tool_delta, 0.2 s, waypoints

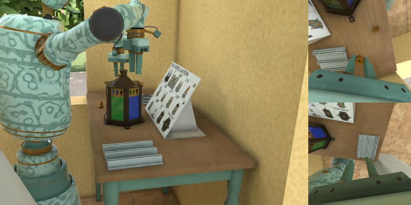R -65 235 1177, 0 100 -1, 57 -1 -82, 34. L -188 381 1762, 2 100 1, -93 1 37, 24. Base. Camera 1336, 1 29 96, 100 -2 0

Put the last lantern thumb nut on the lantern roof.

R500500500500500500500 L555480473500501495476
